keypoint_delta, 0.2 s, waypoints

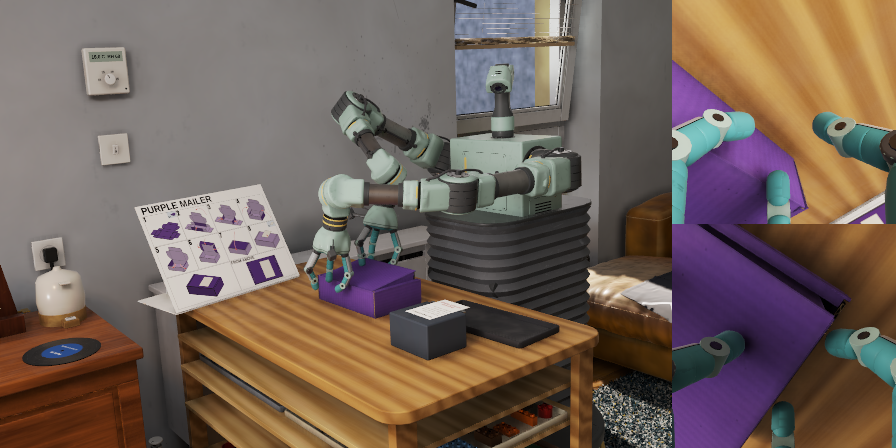R 73 484 1848, -22 96 -15, 77 27 58, 64, tips 0 -39 146, 35 20 146, -36 20 147. L -50 496 1718, -17 97 17, -86 -6 -50, 48, tips 0 31 147, 27 -16 146, -27 -21 147. Base. Camera 1312, -1 20 98, 100 6 0

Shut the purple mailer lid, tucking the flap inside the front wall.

R477505483566531547543485529t500506499i490495499m510495498 L536461472504500502496499497t500500500i500500500m500505499 B500500500
